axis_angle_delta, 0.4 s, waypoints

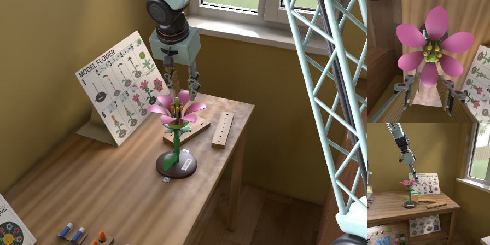R 613 -494 264, -1 -34 -94, 100 -2 0, 44. Base. Camera 181 591 943, 31 -77 -57, -93 -38 1

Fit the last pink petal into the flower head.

position: 0.1 0.0 -0.7; rotation: -0.49 -0.81 -0.33 0.1; gripper: 3.5
base: 0.0 0.0 0.0
